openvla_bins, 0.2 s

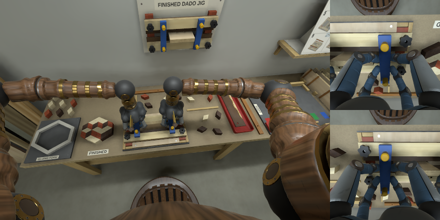R 34 57 804, 0 55 83, -79 -51 34, 39, tips 0 -30 177, 30 1 177, 2 29 177, -29 -2 177. L -162 77 791, 0 56 83, -63 65 -43, 38, tips 0 30 177, 27 -4 176, 4 -27 176, -28 3 177. Base. Camera 784, 0 -55 -83

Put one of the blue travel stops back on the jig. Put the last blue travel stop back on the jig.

126 137 142 128 128 128 32 128 128 128 128 128 128 128 128 128 128 128 128 130 137 141 128 128 128 29 128 128 128 128 128 128 128 128 128 128 128 128 128 128 128
